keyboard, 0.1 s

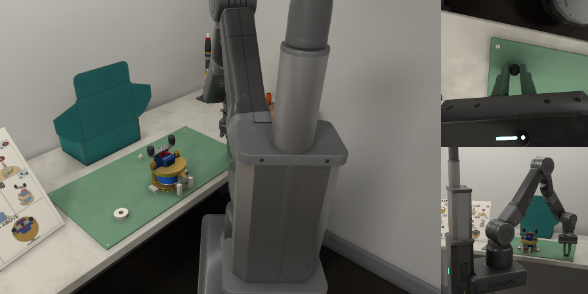R 51 677 1076, 0 100 0, -42 0 -91, 16. Base. Camera 703, 1 53 85, 100 -2 0

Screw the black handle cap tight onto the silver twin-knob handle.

> a9 r16 s6 q6 x9
